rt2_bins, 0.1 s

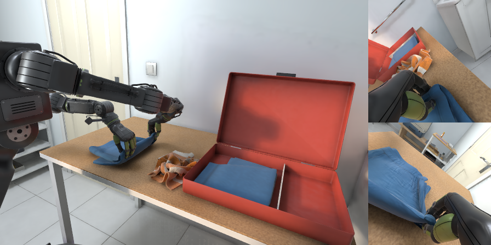R 561 -213 51, -1 7 -100, 6 100 7, 4, tips 17 39 123, 22 58 125, 4 59 125, -13 59 121, -27 55 110. L 330 -222 51, 0 -7 -100, -1 100 -7, 2, tips 15 -42 122, 21 -60 126, 4 -59 126, -13 -56 123, -27 -55 110. Base. Camera -293 -843 501, 84 44 -33, 48 -88 4

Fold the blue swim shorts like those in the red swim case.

0 132 128 128 128 128 128 255 128 128 128 128 128 128 128 128 128 128 128 128 128 128 128 128 128 128 128 128 128 255 128 128 128 128 128 128 128 128 128 128 128 128 128 128 128 128 128 128
